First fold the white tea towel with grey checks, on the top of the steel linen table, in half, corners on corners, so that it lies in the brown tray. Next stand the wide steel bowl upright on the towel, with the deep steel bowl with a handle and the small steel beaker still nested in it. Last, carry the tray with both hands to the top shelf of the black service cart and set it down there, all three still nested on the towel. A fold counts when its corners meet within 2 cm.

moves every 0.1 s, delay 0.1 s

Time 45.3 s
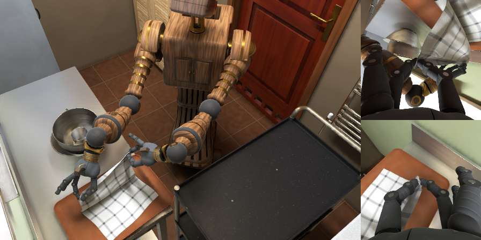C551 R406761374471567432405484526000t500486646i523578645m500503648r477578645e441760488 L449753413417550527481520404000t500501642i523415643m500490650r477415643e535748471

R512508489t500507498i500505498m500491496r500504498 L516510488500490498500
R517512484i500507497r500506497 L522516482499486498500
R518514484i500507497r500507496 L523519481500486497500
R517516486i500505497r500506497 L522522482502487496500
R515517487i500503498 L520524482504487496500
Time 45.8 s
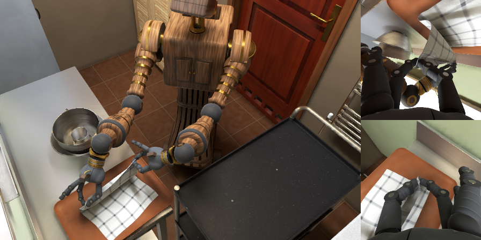C551 R412766368471567432405484526000t500486646i523584642m500504648r477583642e445758486 L457760406416553512499520402000t500501642i523415643m500490650r477415643e538759473

R515520486i500502498 L520528482506487495500
R515521486r500501499 L520528483507487495500
R515521487499500500500 L520528483507487495500
R515520487498500501500 L519526484507486495500
R514520487498500501500 L517524485507486495500
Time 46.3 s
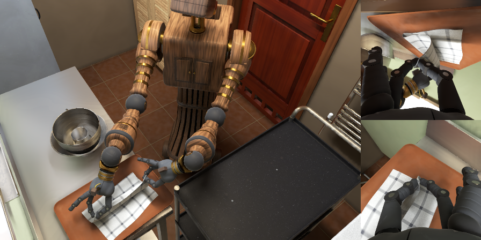C551 R420777360471567432405484526000t500486646i523588640m500504648r477587640e450754484 L468775396420560498524529407000t500501642i523415643m500491650r477415643e543766474

R512517489497499500500r500501500 L515520487506487496500
R511513491497499500500 L512516490505489497500
R508509494496499500500 L509512493504492497500
R505505495495498500500 L506507494503494498500
R503505498496498500500 L504504496502495499500
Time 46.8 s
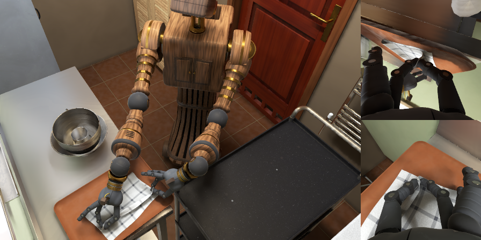C551 R427785355471563428404485525000t500486646i523588640m500504648r477589640e453749482 L475785389426566488545536419000t500501642i523415643m500491650r477415643e546770474

R501501499
hold
hold
hold
hold
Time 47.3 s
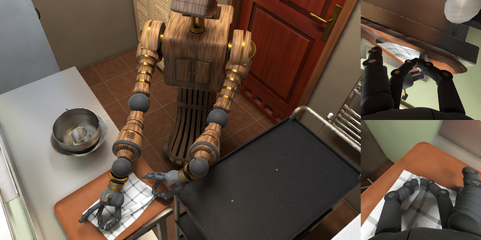C551 R427786354472560425404486524000t500486646i523588640m500504648r477588640e454752483 L476787388427567486549537421000t500501642i523415643m500490650r477415643e546770474

R497492503503500500500 L497490504498505501500
R494485506506500500500 L494479507495511503500
R491479508506500500500t500507497m500490495 L491473510493514504500
R490479511505500500500 L489472513493514504500
R487475514 L483469517492515505500
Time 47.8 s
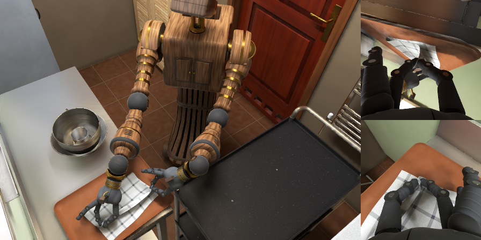C551 R425780356472565430404484523000t500486646i523588640m500504648r477588640e452750482 L473778391422563493535533412000t500501642i523415643m500490650r477415643e545766472

R485473517 L479467522492516505500
R483474519500501499500t500508497i500499501m500488495r500499500 L477469524493516505500
R482477520501502499500t500509497i500496502m500487494r500497501 L477472525494516506500
R482481520t500510496i500494503m500486493r500496502 L476478526496517506500
R481484520500501500500t500511496i500493504m500484493r500493504 L475483525498517505500
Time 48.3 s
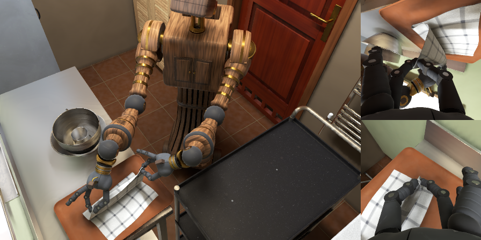C551 R417768365472567431404485524000t500486646i523587640m500504648r477587640e448757485 L462763402417555507507523403000t500501642i523415643m500490650r477415643e540762472

R483488519500501500500t500512495m500483491 L476486523499516505500
R485490516i500496502r500494503 L480489520499514504500
R492494509t500510496i500497502m500485493 L489494512499508503500
R499498502t500508497i500499501m500489495r500499500 L499500502500501501500
R507506494t500507498i500503498m500491496r500503498 L511507492500493498500
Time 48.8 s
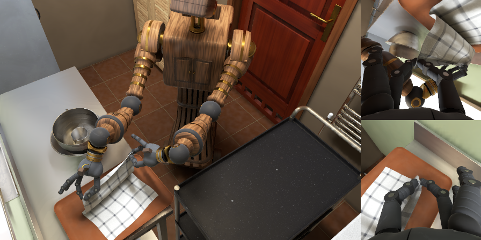C551 R409762374471567432404485525000t500486646i523580644m500504648r477579645e443762488 L451756413417549527481520404000t500501642i523415643m500490650r477415643e536753472

R514511488i500505497r500506497 L519513485500486497500
R517514485500501501500i500506496r500507497 L522519482501484496500
R518515485i500506497r500506497 L522522482502485496500
R517518485499501500500t500507497 L522525481504486495500
R517522484 L522529480506486494500
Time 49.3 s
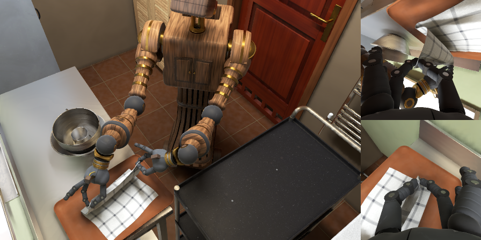C551 R415768368470567432405484526000t500486646i523585641m500504648r477586641e448760486 L460764406416554509503521402000t500501642i523415643m500490650r477415643e539764474

R517523484500501500500i500501499r500501499 L521528480507486494500
R517521485 L520527482507485495500
R515519487499501500500 L519524484507485495500
R514518488r500501500 L517521485507486495500
R512516490499499500500 L514516487506488496500
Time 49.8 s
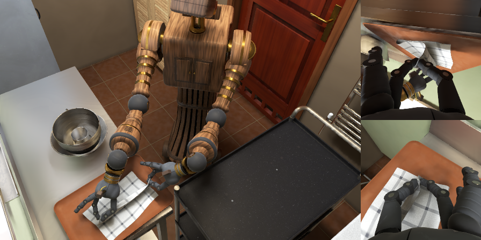C551 R425781359469567432405484528000t500486646i523588640m500504648r477587640e454752483 L473781394422563493534533412000t500501642i523415643m500490650r477415643e545771475

R509511492498499501500 L511513491505490497500
R507508494496499501500 L508509493504492498500
R505505496495498500500 L506506495502494498500
R503503498 L504502498501497499500
L501500500
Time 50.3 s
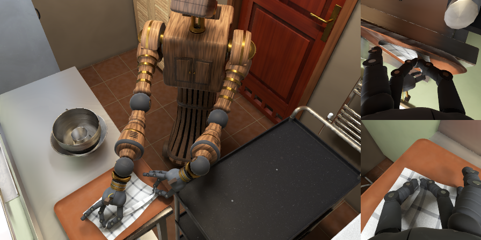C551 R429786355470563428405485527000t500486646i523588640m500504648r477588640e455751482 L477786389427567487548537421000t500501642i523415643m500490650r477415643e546772475

R500500500
hold
hold
hold
hold
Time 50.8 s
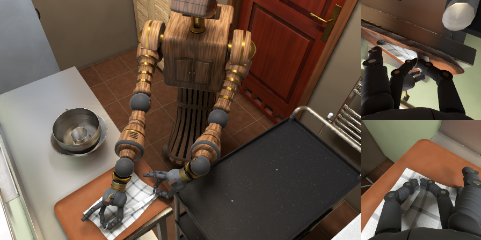C551 R429786355470562428405485526000t500486646i523588640m500504648r477588640e455751482 L478787389427567486549537421000t500501642i523415643m500490650r477415643e546772475

hold
hold
R500499500t500505498i500502499m500493497r500501499 L501498500t500485491i500498498m500539473r500498498
R501499500t500498499i500507496m500504499r500507495 Lt500500498i500492495m500519487r500492495
R503498500t500490499i500510493m500517499r500512491 L502498498t500517502i500490493m500494496r500490493
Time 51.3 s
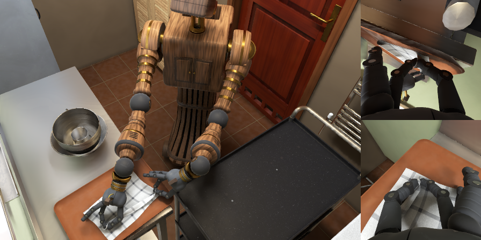C551 R429786355470563428405485526001t500486646i523589639m500504648r477588640e455751482 L478786389427567486549537421000t500501642i523415642m500490650r477415642e547772475

R504498500t500488499i500511492m500521499r500513490 L502499498t500524503i500485489m500485497r500485489
R503499499t500489500i500509493 L502498498t500528504m500483498
R503499499i500506495 L502499498t500519502i500491492r500491492
R503499500t500497500 L502498497t500509500i500496496m500494500r500496496
R503499500 L501498497t500502500i500497497m500499500r500497497
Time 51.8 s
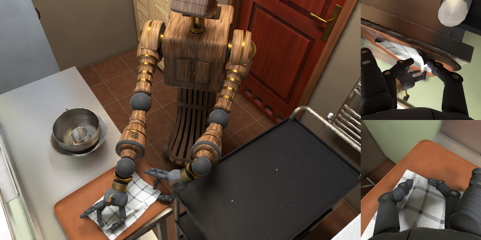C551 R431786354470562428405485526031t500475645i523601630m500524647r477602630e456750482 L479786388427567486549537421032t500525645i523400632m500476646r477400632e547771474

R503499499 L501498498t500499500
R503498499 L502499498
R503498500 L502498498
R503499500 L501498498
R503499500 L501499498i500496496r500496496
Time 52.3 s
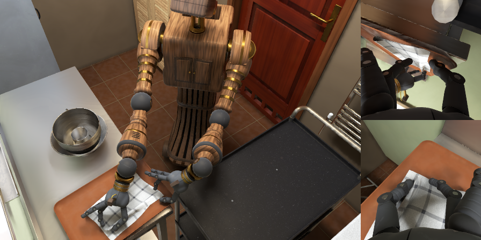C551 R432785354470562428405485526034t500474645i523602629m500525647r477602629e457749482 L480785387427567486549537421035t500527645i523401632m500474646r477401632e548769473

R502499499 L501499498
R502500500
hold
hold
hold
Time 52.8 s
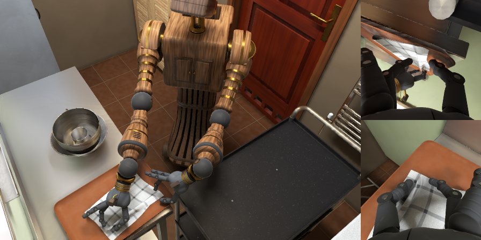C551 R433785354470562428405485526034t500474645i523602629m500525647r477602629e457749481 L480785386427567486549537421035t500527645i523400632m500474646r477400632e548769472

R499490500 L502493500
R499480501498501500500 L504486499
R496475502495504500500 L508481497
R494477504493507501500 L513481497
R492478504491508501500 L518482495
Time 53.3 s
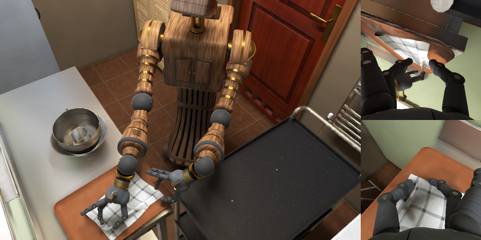C551 R433779354468560427405486529034t500474645i523602629m500525647r477602629e458751482 L482780385427567486549537421035t500527645i523400632m500474646r477400632e549767471

R492482504490508501500 L521483494
R492483503490509501500 L522483494
R492483503490509501500 L522484495
R493485503491507501500 L518488496
R494488503493505501500 L513491497
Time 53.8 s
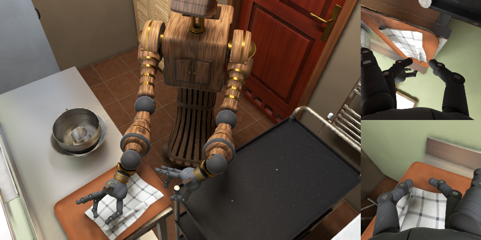C551 R428768356456546423412491546034t500474645i523602629m500525647r477602629e460758484 L493771382427567486549537421035t500527645i523400632m500474646r477400632e555764467

R497493502496503501500 L506495498
L502498500
hold
hold
hold
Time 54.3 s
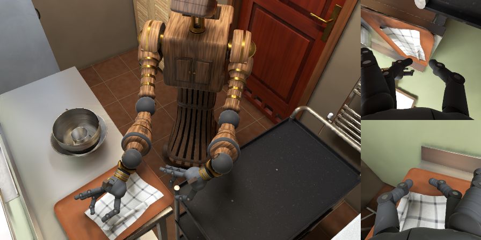C551 R426765356451540423414494551034t500474645i523602629m500525647r477602629e461760485 L496769381427567486549537421035t500527645i523400632m500474646r477400632e557763466

hold
Rt500497501i500499501m500502501r500499501
Rt500486504i500492506m500514503r500492506 L500499500
Rt500472504i500482512m500532503r500482512
Rt500459501i500476515m500538501r500476515
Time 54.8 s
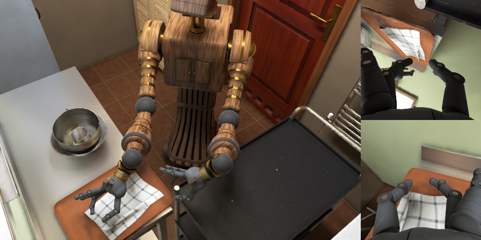C551 R426765356451540423414494551047t500467647i523598632m500532649r477598632e461760485 L496769381427567486549537421035t500527645i523400632m500474646r477400632e557762466

Rt500464497i500479512m500536497r500479512
Rt500475496
Rt500485496
Rt500491497
Rm500502499
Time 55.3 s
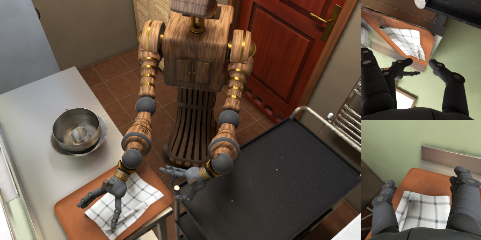C551 R426765356451541423414494551126t500429647i523575646m500572647r477575646e461760485 L496769381427567486549537421035t500527645i523400632m500474646r477400632e557762466

R500502500t500498499 L500502500
R500508500e500509500 L500509500e500510500
R500516501e500518500 L500516501e500518500
R500520500e500521500 L500520500e500521500
R500516499e500517500 L500516500e499517500
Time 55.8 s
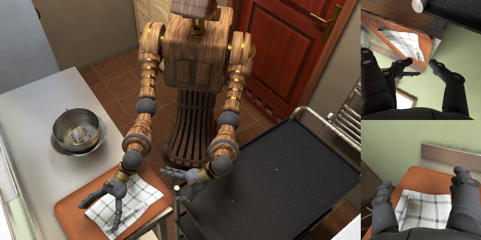C551 R426769357451541423414494551126t500425645i523575646m500574647r477575647e461764485 L496773381427567486549537421035t500527645i523400632m500474646r477400632e557767466

R500509500e500510500 L500509501e500511500
L500501501
hold
hold
hold
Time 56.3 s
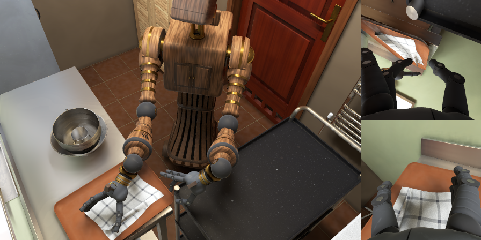C551 R426773356451540422414494551126t500424645i523575646m500574647r477575647e461769485 L496777381427567486549537421035t500527645i523400632m500474646r477400632e557771466

Rt500501500i500498500m500499500r500499500
R501500502500501499500t500509500i500490500m500491500r500490500
R501501503t500512500i500487500m500488500r500488500
R501502501t500511500i500488500m500489500r500489500
R501503500500500501500t500509500i500488500m500489500r500489500
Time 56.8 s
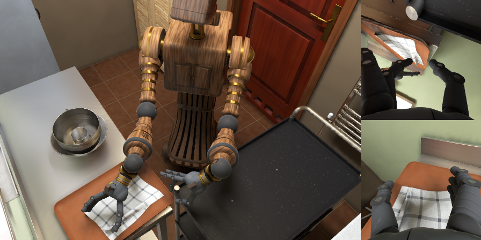C551 R427774357451541423414494551117t500432645i523566647m500566647r477566647e461769485 L496777381427567486549537421035t500527645i523400632m500474646r477400632e557771466

R501503500t500507500i500488500m500489500r500489500
R500504500501500501500t500506500i500488500m500489500r500489500
R500505500501499501500t500506500i500488500m500489500r500489500
R500506501t500507499i500488500m500489500r500489500
R500508501500500501500t500508499i500488500m500489500r500489500
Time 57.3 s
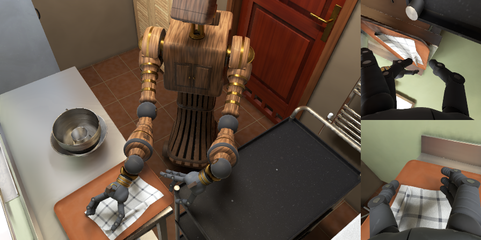C551 R427777357451541423414492550088t500443646i523547647m500549647r477549647e461770486 L496777381427567486549537421035t500527645i523400632m500474646r477400632e557771466

R500507500500500501500t500509499i500489500m500489500r500489500
R501507500501499501500t500510500i500495500m500490500r500490500
R500506501t500510500i500496500m500495500r500495500
R500506501500499500500t500510500m500496500r500496500
R500505500t500510500
